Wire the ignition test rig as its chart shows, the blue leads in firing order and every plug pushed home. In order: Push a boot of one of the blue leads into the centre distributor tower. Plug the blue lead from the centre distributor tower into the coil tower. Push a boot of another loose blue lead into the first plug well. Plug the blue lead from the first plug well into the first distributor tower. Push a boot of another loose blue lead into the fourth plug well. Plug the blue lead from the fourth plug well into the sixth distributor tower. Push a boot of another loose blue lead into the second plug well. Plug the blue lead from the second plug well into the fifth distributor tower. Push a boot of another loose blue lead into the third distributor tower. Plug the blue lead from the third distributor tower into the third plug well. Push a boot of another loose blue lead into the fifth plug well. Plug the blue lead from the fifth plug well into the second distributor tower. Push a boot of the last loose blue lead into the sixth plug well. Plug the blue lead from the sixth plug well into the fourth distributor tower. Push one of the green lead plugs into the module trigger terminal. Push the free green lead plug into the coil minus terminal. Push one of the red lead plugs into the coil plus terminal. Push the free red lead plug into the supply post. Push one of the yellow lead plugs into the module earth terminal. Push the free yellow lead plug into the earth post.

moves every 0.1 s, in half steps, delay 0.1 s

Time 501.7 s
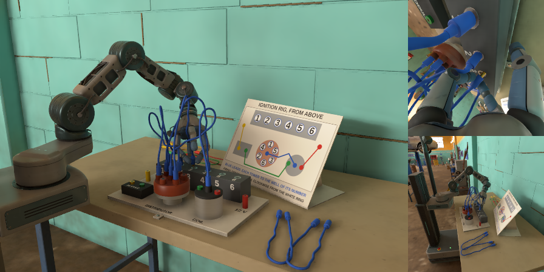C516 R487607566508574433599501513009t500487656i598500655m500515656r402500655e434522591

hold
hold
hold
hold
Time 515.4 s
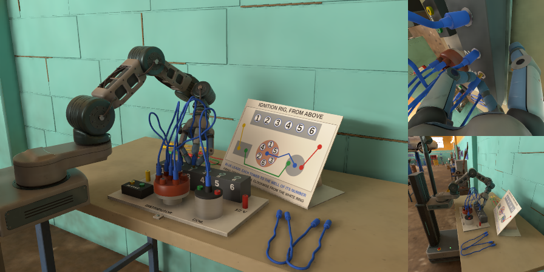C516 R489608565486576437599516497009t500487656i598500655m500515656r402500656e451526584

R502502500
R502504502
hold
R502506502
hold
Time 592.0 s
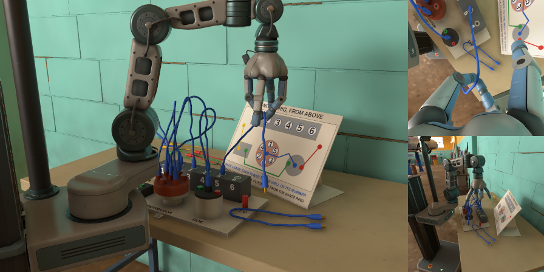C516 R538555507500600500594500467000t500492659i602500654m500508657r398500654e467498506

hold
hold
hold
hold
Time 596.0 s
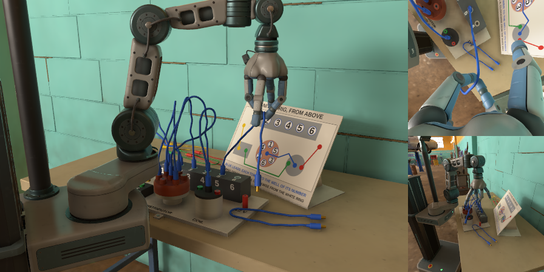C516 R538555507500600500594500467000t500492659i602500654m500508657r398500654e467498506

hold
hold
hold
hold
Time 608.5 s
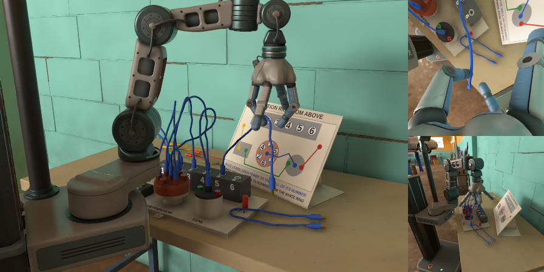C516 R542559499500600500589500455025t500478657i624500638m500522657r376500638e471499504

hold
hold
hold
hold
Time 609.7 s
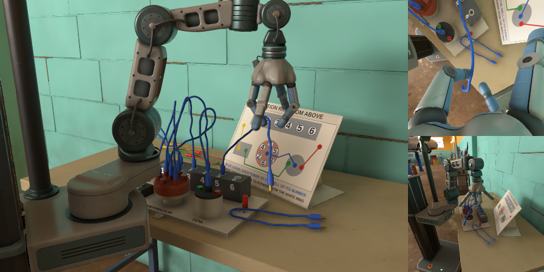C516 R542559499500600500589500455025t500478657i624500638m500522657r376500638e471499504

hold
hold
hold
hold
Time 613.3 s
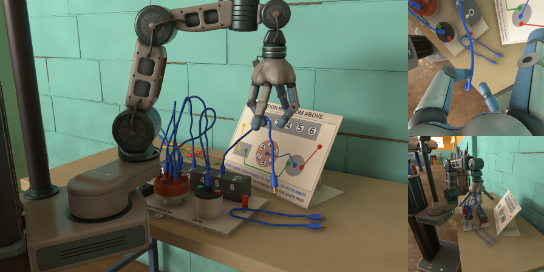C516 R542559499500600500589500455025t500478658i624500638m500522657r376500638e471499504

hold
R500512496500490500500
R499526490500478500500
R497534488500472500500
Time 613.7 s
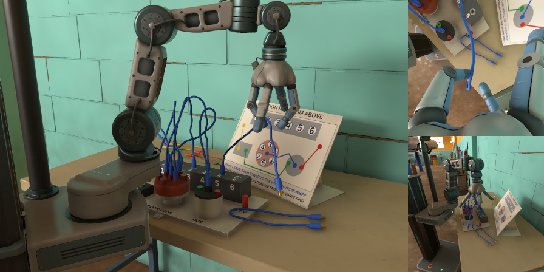C516 R542561498500600500592500460025t500478657i624500638m500522657r376500638e470499504

R497538486500470500500t500501499
R497540488500468500500
R497540488500468500500
R497538488500470500500
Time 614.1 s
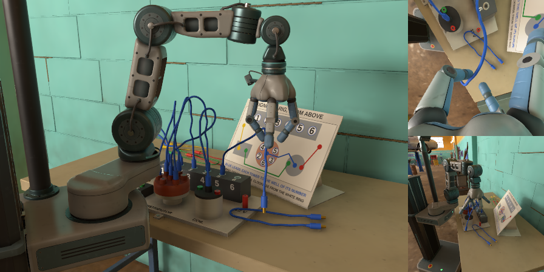C516 R541570495500600500599500485024t500479657i624500638m500522657r376500638e470499504

R499536488500472500500
R499534490500476500500
R499532490500480500500
R497530492500484500500t500500501
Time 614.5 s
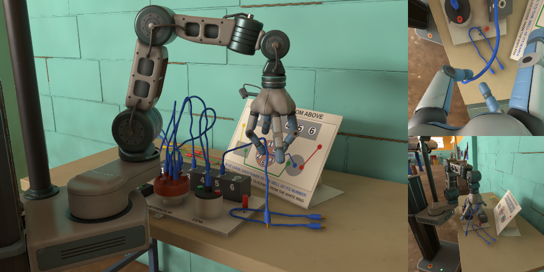C516 R541578493500600500600500503024t500479657i624500638m500522657r376500638e471499503

R499528494500488500500
R500526496500490500500t500499500
R500524496500490500500
R500524496500492500500
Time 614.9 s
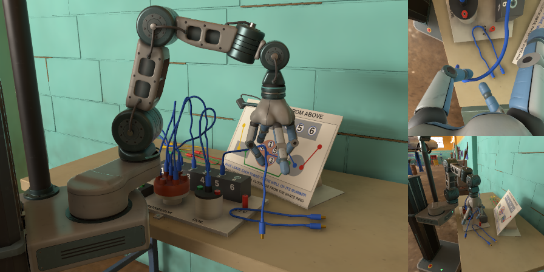C516 R541583492500600500599500512025t500478657i624500638m500522657r376500638e473499502

R498522496500494500500
R498522496500494500500
R500522496500494498500t500499500m500501500
R500522498500494500500t500499501
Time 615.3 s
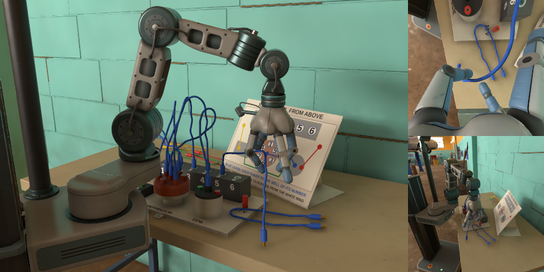C516 R541588491500600500599500517026t500477657i624500638m500522657r376500638e474500502

R498522502500494500500t500496501m500504500
R495522506500494500500t500496500
R491520507t500493500m500506500
R491520509500498500500t500493500m500505500
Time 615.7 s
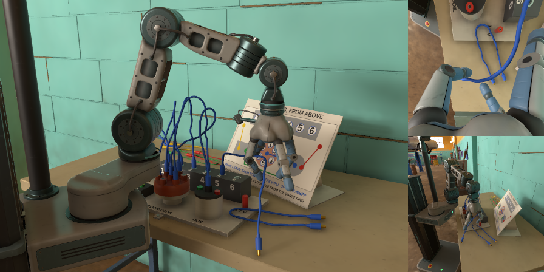C516 R540593492500600500598500520035t500473658i624500638m500526657r376500638e475500502

R491518509500498500500m500506500
R491518509500496500500t500496500m500506500
R491518509t500496500m500506500
R491518511t500496500m500506500
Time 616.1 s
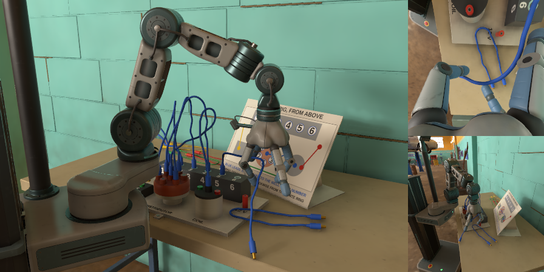C516 R538597494500600500597500522048t500466658i624500638m500533657r376500638e474500503

R491516509500498500500
R493508505
hold
R500500500
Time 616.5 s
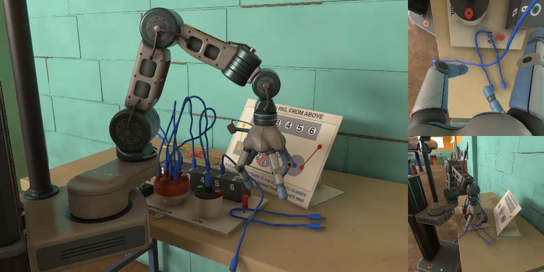C516 R537599495500600500597500523055t500463658i624500638m500537657r376500638e474500503

hold
hold
hold
hold
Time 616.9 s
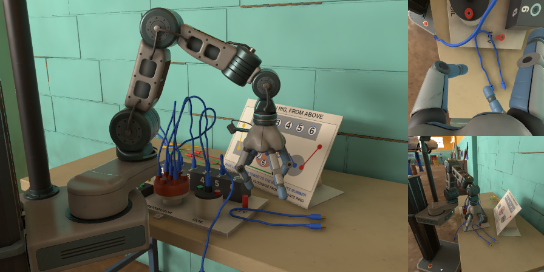C516 R537599495500600500597500523055t500463658i624500638m500537657r376500638e474500503

hold
hold
hold
hold
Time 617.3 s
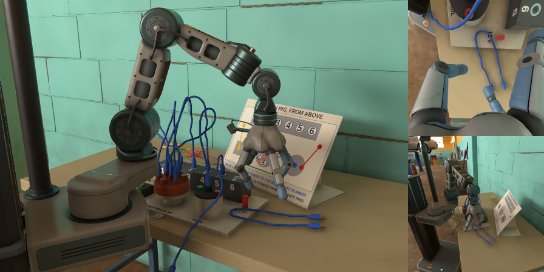C516 R537599495500600500597500523055t500463658i624500638m500537657r376500638e474500503

hold
hold
hold
hold
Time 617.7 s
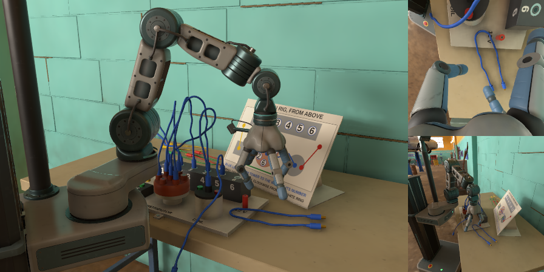C516 R537599495500600500597500523055t500463658i624500638m500537657r376500638e474500503

hold
hold
hold
hold
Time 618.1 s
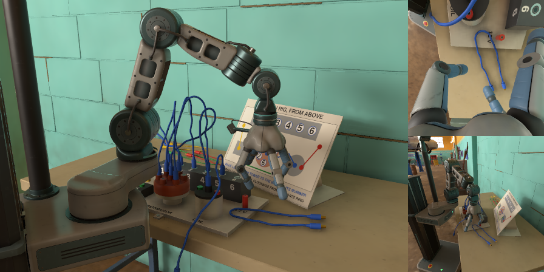C516 R537599495500600500597500523055t500463658i624500638m500537657r376500638e474500503

hold
hold
hold
hold
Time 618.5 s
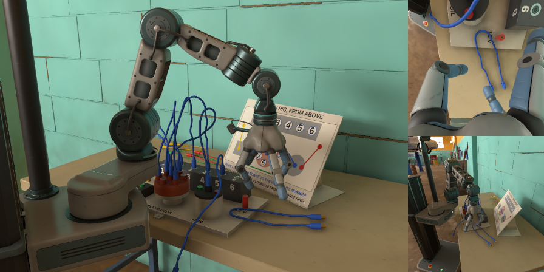C516 R537599495500600500597500523055t500463658i624500638m500537657r376500638e474500503

hold
hold
hold
hold
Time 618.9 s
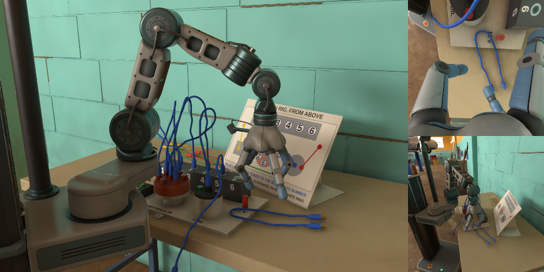C516 R537599495500600500597500523055t500463658i624500638m500537657r376500638e474500503

hold
hold
hold
hold
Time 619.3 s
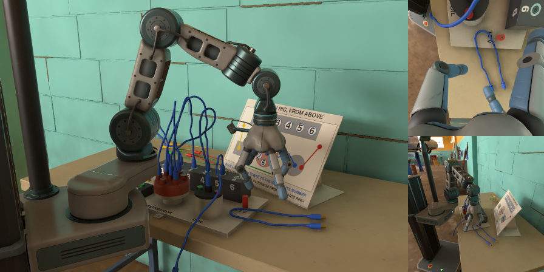C516 R537599495500600500597500523055t500463658i624500638m500537657r376500638e474500503

R488496495500514500500t500505500m500497500
R475490489500532500500t500506500m500490500
R457484483500554500500t500506500m500493500
R444482478498572500500t500506500m500495500
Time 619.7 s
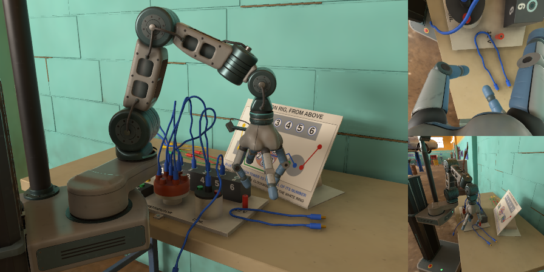C516 R532597493500600500600500501043t500469658i624500638m500531658r376500638e469499504

R434486479498582500500t500503499m500498499
R427496482500584500500t500505498i498500502m500493498r502500502
R427508490500582500500t500502499i499500500m500498499r500500499
R430514495500576502500t500504499i498500502m500494498r502500502
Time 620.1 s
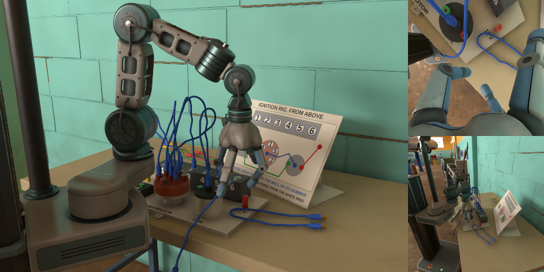C516 R517597490501600500582499443033t500474656i623500639m500526656r377500639e456497506

R444514498500558502500t500504499i495500504m500495498r505500504
R464510498500538502500i493500506r507500506
R482506500500518502500t500499501i502500498m500502501r498500498
Rt500496502m500505503
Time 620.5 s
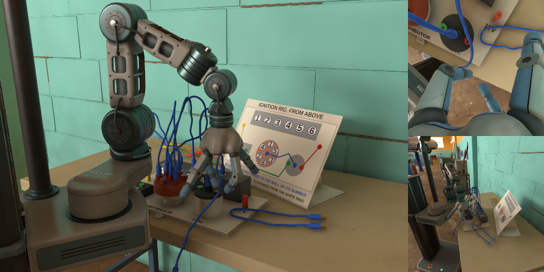C516 R508599489500600500561500421026t500477656i619500643m500522655r381500643e449497508

R500500500500500500500
hold
hold
R490510503500506500500
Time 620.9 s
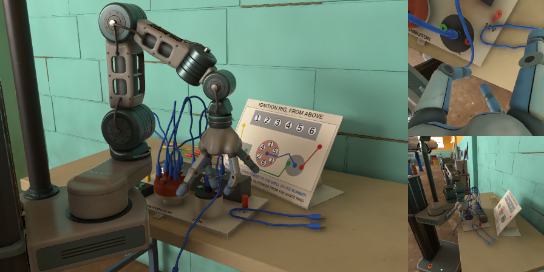C516 R508599489500600500561500420035t500473658i624500638m500527658r376500638e449497508

R479520506500514500500
R473532509500518500500
R473538509500518500500t500501499m500498499
R481542506500512500500t500501500m500499500
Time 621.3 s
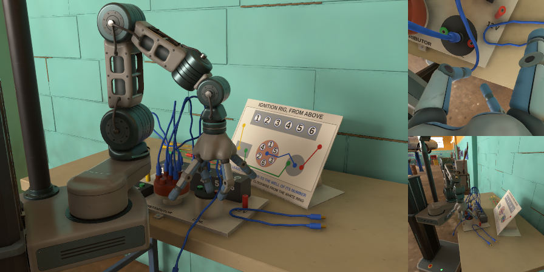C516 R503605491500600500551500414035t500473658i624500638m500527658r376500638e449497508

R490540503
R496538504500502500500t500503499i498500502m500495498r502500502
R498538504t500501500i501500500m500499500r499500500
R498534502t500503499i499500501m500495498r502500501
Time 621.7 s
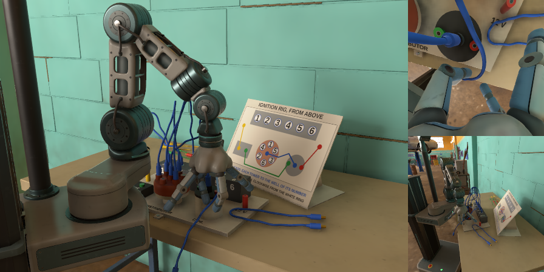C516 R502614492500600500548500412029t500476657i623500639m500524657r377500639e454497506

R498530500500502500500t500504499i495500504m500494498r505500504
R500516500t500499500i500500499m500501500r499500499
Rt500498501i502500498m500503502
R500500500m500504502
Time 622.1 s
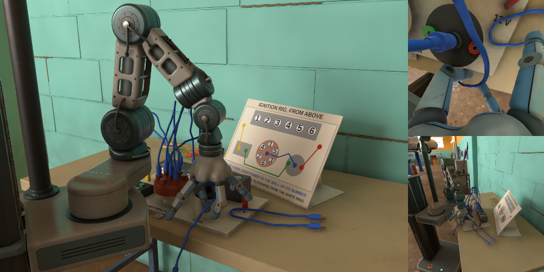C516 R502618492500600500547500412027t500476657i622500639m500523656r377500639e458497505

Rr499500499
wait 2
Rt500505500m500495500
hold
Rt500505500m500495500
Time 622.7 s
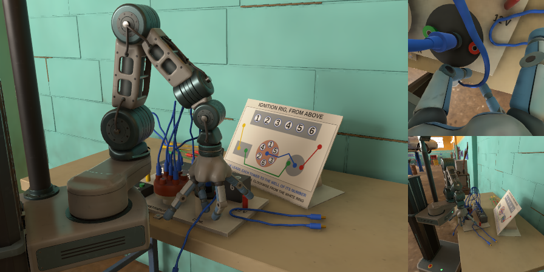C516 R502618492500600500548500412026t500477658i624500638m500523657r376500638e458497505

Rt500505500m500495500
Rt500505500m500495500
Rt500505500m500495500
Rt500506500m500495500
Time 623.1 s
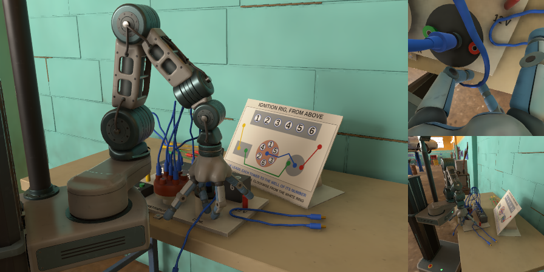C516 R502618492500600500548500412014t500484658i624500638m500517657r376500638e458497505

Rt500505500m500495500
Rt500506500m500495500
Rt500506500m500495500
Rt500505500m500495500
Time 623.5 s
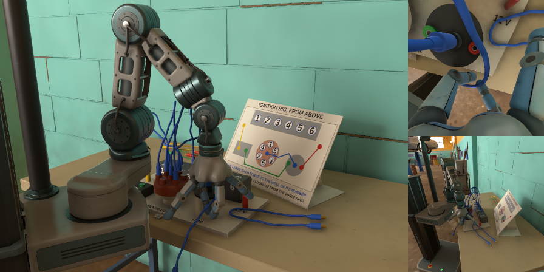C516 R502618492500600500548500412002t500490658i624500638m500511658r376500638e458497505

Rt500501499m500499499
R500492498500498500500t500505498i497500503m500493497r502500502
R501478494500496500500i493500506r506500505
R501466490500494500500t500507497m500491496r507500506
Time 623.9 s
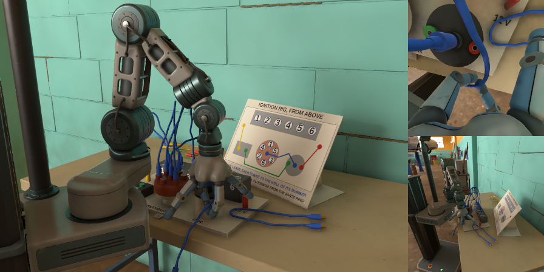C516 R502617492500600500548500412000t500493658i624500638m500509657r376500638e457497506

R501458488500494500500t500505497i493500506m500493496r507500505
R501452488500494500500t500506497i493500505m500491496r507500505
R501450488500492500500i493500505r507500505
R503452486500488500500i494500505r506500504
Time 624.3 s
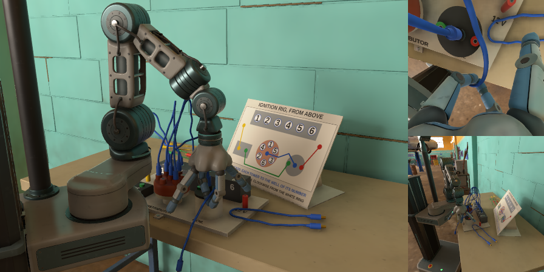C516 R502609490500600500552500415000t500494658i616500645m500508658r384500645e450497508

R503452486500486502500i493500505m500491495r506500504
R503452488500484502500i494500504r506500504
R503452490500480500500i498500501r505500503
R503450488500478500500i499500500r505500503
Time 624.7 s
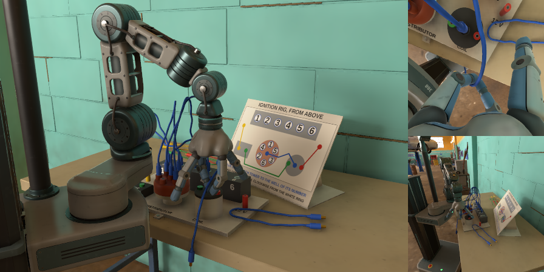C516 R503597487501600500562499421000t500493658i607500651m500508658r392500650e443497510

R503450488500476502500i499500501r505500503e486498501
R503452488502476502500i497500502
R501452490500476500500
R509452489500476500500i501500499
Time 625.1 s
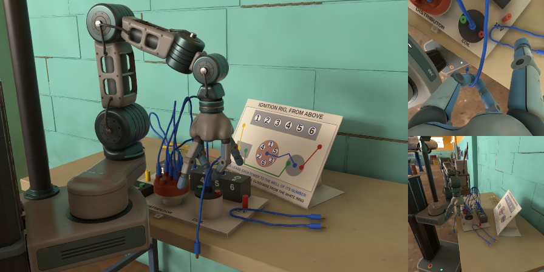C516 R503586485500600500575500434000t500493658i606500652m500508658r397500653e440497511

R515452494500472500500i502500499
R522456498500470500500i501500499
R534464504500468500500
R541472508500466502500i501500499
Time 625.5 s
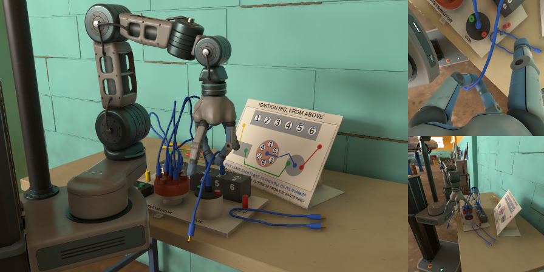C516 R506576484500600500587500451000t500493658i607500652m500508658r398500653e442497510

R545480513500466500500i499500500
R547484515500468500500i497500501
R547486515500470500500
R547490513500470500500i497500502
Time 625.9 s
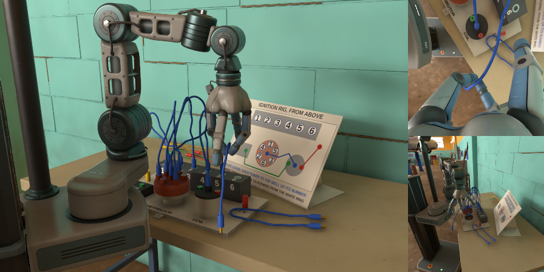C516 R516572487500600500596500473000t500493658i605500652m500508658r398500653e449497508

R545492513502472498500i498500501
R543492513502474498500
R543494515500474498500
R543496515500474498500
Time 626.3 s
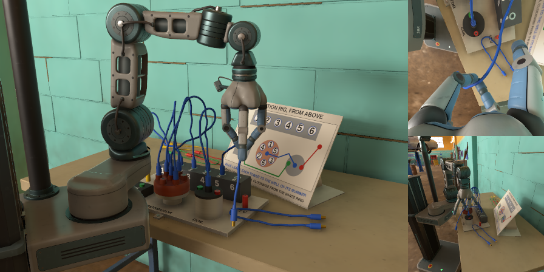C516 R525570490500600500600500494000t500493658i602500653m500508658r398500653e457497506

R541498512500476500500
R541500512500478500500
R541500512500478500500
R537500512500478498500
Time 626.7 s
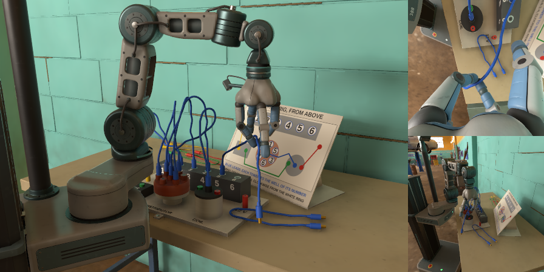C516 R534570493500600500599501511000t500493658i602500653m500508658r398500653e465498505

R533500512502480498500
R523500508502486498500
R512500503
hold
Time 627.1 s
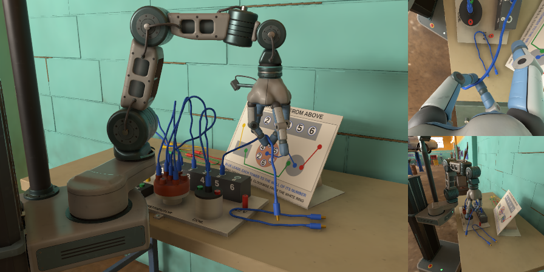C516 R540570495500600500597500523000t500493658i602500653m500508658r398500653e469499505

hold
hold
hold
hold
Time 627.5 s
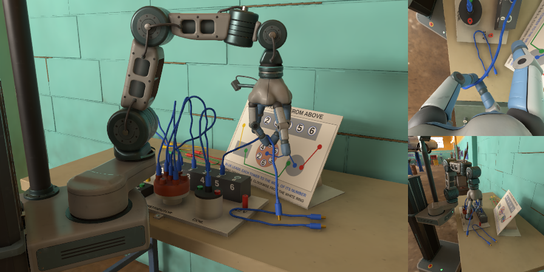C516 R540570495500600500597500524000t500493658i602500653m500508658r398500653e469499505

hold
hold
hold
hold
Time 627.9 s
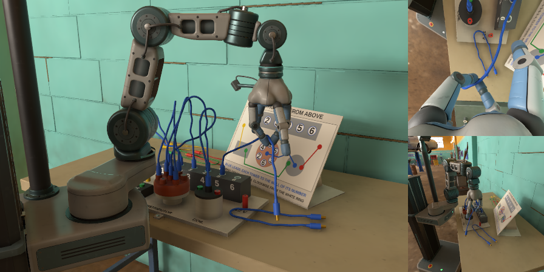C516 R540570495500600500597499524000t500493658i602500653m500508658r398500653e469499505

hold
hold
hold
hold
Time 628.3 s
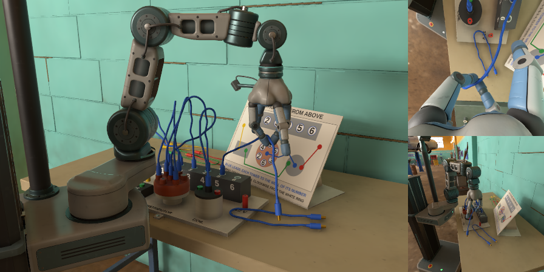C516 R540570495500600500597499524000t500493658i602500653m500508658r398500653e469499505

hold
hold
hold
R510506501500498500500
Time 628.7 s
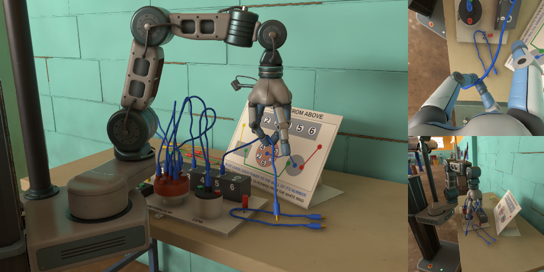C516 R540570495500600500597499524000t500493658i602500653m500508658r398500653e469499505

R518514504500496502500
R524520504498496502500
R523522506498496500500
R523520506500496500500
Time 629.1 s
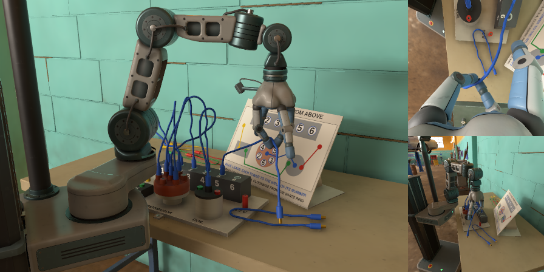C516 R544573496499600500597501526000t500493658i602500653m500508658r398500653e473500504

R521522506500494500500
R520522504
R514524505500496498500
R508524503500496498500
